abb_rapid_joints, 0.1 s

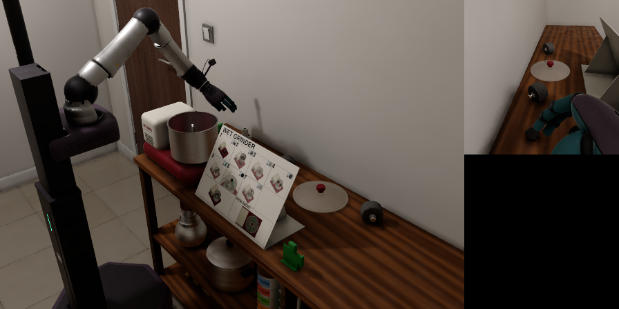R joints -3 57 11 84 98 -57 0, 683 -47 220, 59 -13 -80, -17 -99 4, 41, tips 15 19 125, 24 74 125, 6 76 126, -10 40 66, -22 39 59. Torso joints 835. Base. Camera -456 -1547 1054, 53 69 -50, 79 -62 -3
MoveAbsJ [-2.7,57.1,11.3,83.8,97.6,-57.5,-0.2], vmax, fine, tool0;
g_MoveTo 40.8;
Set_thumb [14.9,19.0,124.8];
Set_index [23.5,73.8,125.4];
Set_middle [6.1,75.8,125.5];
Set_ring [-9.8,40.5,66.2];
Set_little [-21.6,39.0,59.4];
Set_torso [834.9];
Set_base [0.0,0.0,0.0];

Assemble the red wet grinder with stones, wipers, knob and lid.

MoveAbsJ [-2.3,66.5,15.2,68.1,108.5,-65.2,-10.5], vmax, fine, tool0;
g_MoveTo 34.7;
Set_thumb [14.9,21.0,124.8];
Set_index [23.5,72.8,125.5];
Set_middle [6.1,73.8,125.5];
Set_ring [-9.8,39.5,66.2];
Set_little [-21.5,39.0,59.3];
